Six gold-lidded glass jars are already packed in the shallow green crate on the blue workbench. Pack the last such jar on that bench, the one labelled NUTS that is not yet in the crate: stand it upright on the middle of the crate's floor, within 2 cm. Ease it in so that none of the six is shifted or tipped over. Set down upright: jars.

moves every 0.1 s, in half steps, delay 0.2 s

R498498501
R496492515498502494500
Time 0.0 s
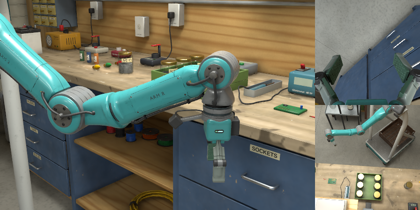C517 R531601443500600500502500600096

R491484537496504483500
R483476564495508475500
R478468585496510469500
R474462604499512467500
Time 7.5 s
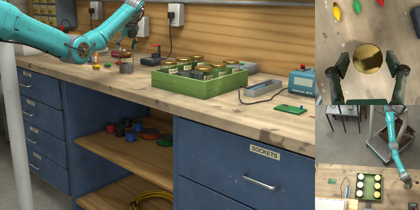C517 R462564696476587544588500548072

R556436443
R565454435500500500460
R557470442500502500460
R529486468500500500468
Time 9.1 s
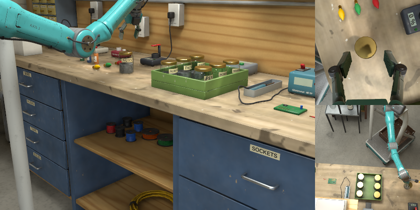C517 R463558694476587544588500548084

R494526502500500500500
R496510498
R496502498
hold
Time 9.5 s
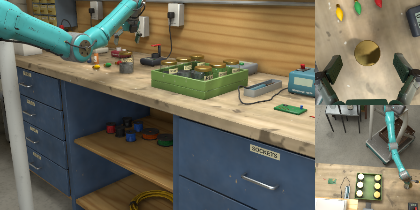C517 R461563695476587544588500548096

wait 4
R499496496
hold
hold
R497500499
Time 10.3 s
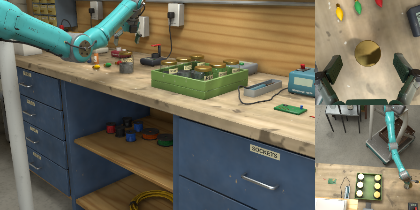C517 R462563695476587544588500547096

R496516501
R495534503
R493552507
R492560510
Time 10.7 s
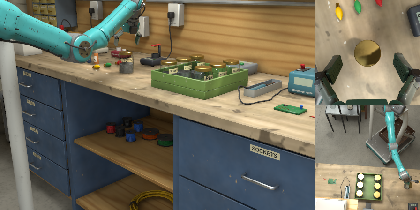C517 R461566695476587544588500548096

R493552507
R495536503502500499460
R497520502502500499460
R498510501500500500460
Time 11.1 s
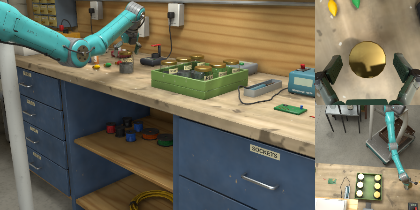C517 R460578697476587544588500548096

R497502499500500500460
R498496497500502500460
R498496497500502500490
R498496497500500500490
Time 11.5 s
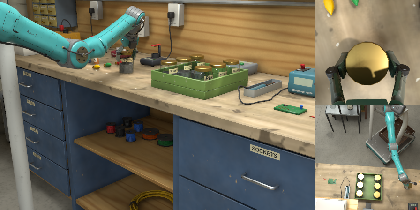C517 R460581698476587544588500548069

R499496498500500500490
hold
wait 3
R498480497
R499462496
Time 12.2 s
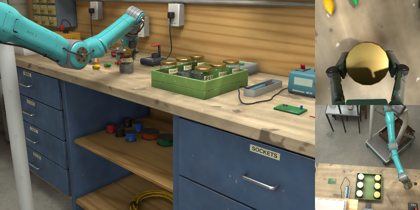C517 R460581698476587544588500547069

R506438494
R511420488
R519408478
R529406468
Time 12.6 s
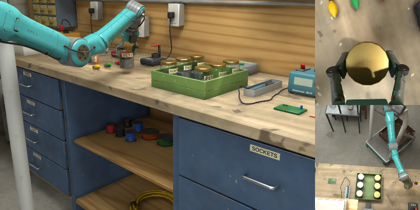C517 R462570696476587544588500547069

R545416455
R556432443
R565450435500502500500
R570464432500504500500
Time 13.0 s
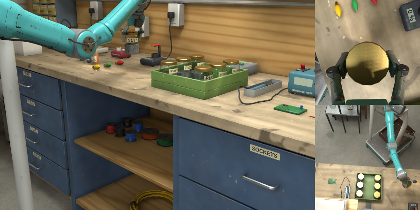C517 R473552686476587544588500547069

R572476428500506500500
R572486428500506500500
R572492428500506500500
R572494428500506500500
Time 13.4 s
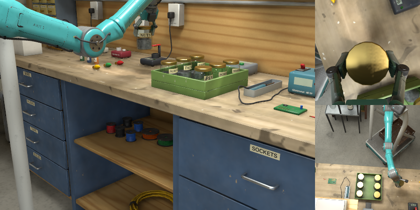C517 R487549673478587545590500544069

R572494428501506497500
R575494428499506498500
R575494428500506500500
R572494428500506500500
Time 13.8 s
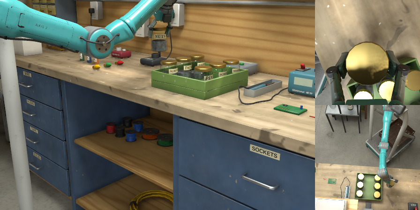C517 R504549658480587546592500540069

R572492428500506500500
R573492427
R573494427501504497500
R570494429501504497500
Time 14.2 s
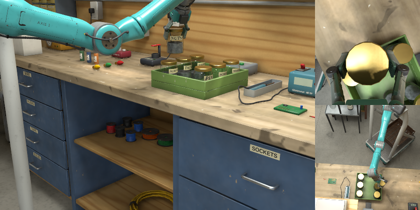C517 R521549643481586547593501536069

R565492435500504500500
R556492443
R540492456
R528494469
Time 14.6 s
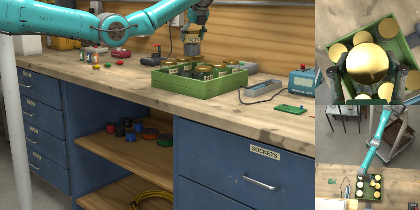C517 R536549629482586547594501534069

R512494485
hold
R498492497
hold
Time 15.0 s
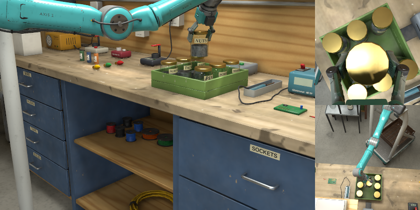C517 R540549626483587547594500534069

R498496497
R499510503
R502528506
R501548504
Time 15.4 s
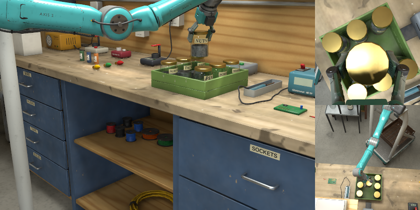C517 R540550626483587547594500534069

R500564500
R499574498
R496572498
R496560498
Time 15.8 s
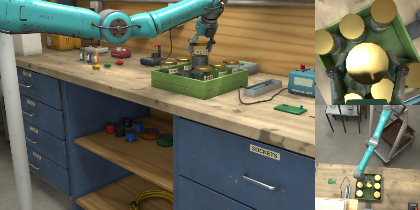C517 R541565627483587547594500534069

R498546497
R498530497
R498520497
R498510497
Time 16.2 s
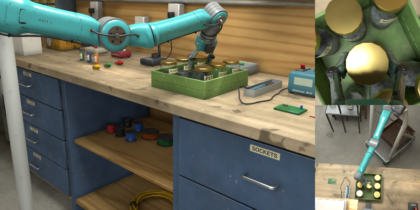C517 R541577627483586547594500534069

R498502497
hold
hold
R497498499500500500527
hold
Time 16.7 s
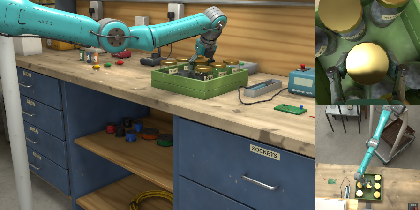C517 R541579627483587547594500534069

hold
hold
hold
hold
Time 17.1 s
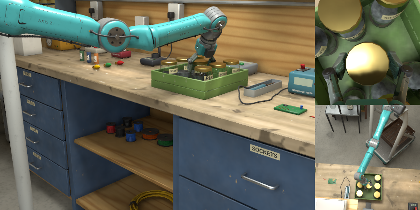C517 R541579627483587547594500534093

R498486497
R498464494
R501436490
R501410487
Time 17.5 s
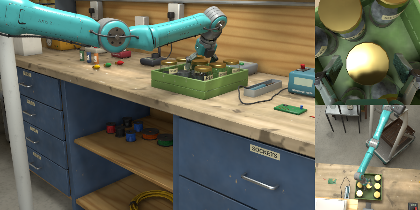C517 R541577627483587547594500534096

R501404487
R501414487
R501434490500500500500
R498454494
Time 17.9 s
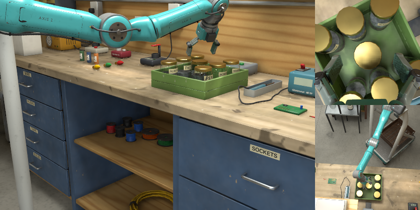C517 R542560624483587547594500534096

R498474497
hold
hold
R496498498
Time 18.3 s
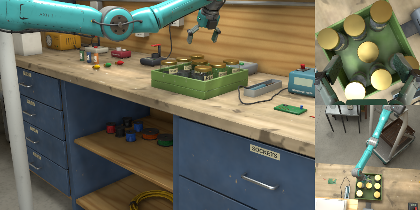C517 R542551623483587547594500533096

hold
hold
hold
hold
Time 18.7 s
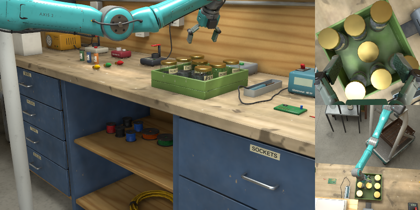C517 R542552623483587547594500534096

R497496499
hold
hold
hold
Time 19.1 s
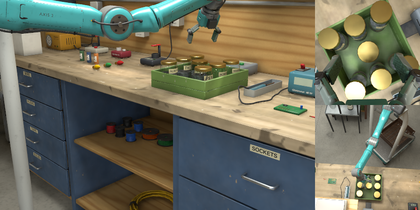C517 R542552623483587547594500534096

hold
hold
hold
hold
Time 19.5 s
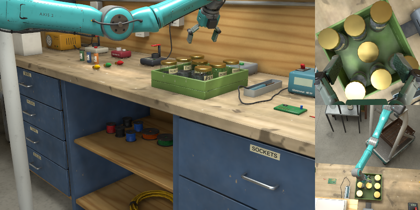C517 R542552623483587547594500534096

done
